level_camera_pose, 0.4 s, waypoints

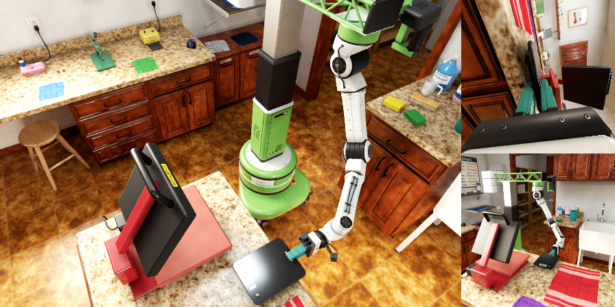R 219 1082 471, -87 3 -50, -3 -100 -1, 16. Camera 2006, 0 74 68, 100 0 0
R555771368413503450497400499016

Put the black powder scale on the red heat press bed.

R554742369413500451500400500000
